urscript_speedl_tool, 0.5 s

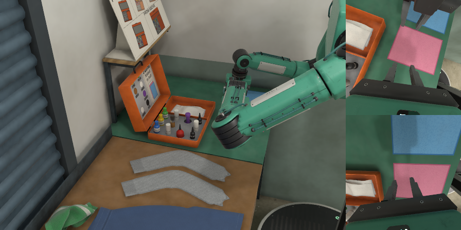R 266 924 1510, -8 100 2, 99 8 -14, 36. L 244 924 1376, 8 88 46, 99 -1 -15, 36. Base. Camera 999, -2 55 83, 100 3 0

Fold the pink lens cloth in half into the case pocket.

speedl(in_tool([0.027, 0.095, 0.064, -0.13, 0.01, 0.30]), a=5) # right
rq_move(172) # right
speedl(in_tool([-0.005, 0.049, 0.077, -0.14, 0.00, 0.27]), a=5) # left
rq_move(172) # left
set_base([0.000, 0.000, 0.000])
